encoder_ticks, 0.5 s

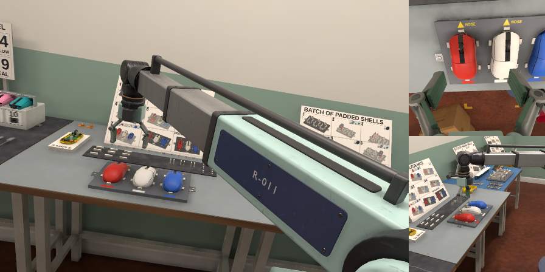R joints 54 93 156 156 0 -93 36, 503 -623 920, 1 0 -100, -100 0 -1, 90. Torso joints 613. Camera 290 207 1275, -2 -94 -33, -99 -3 16
2663,3109,156,156,2051,989,2459,90,613

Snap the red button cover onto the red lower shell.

2671,3121,149,149,2051,976,2451,90,613
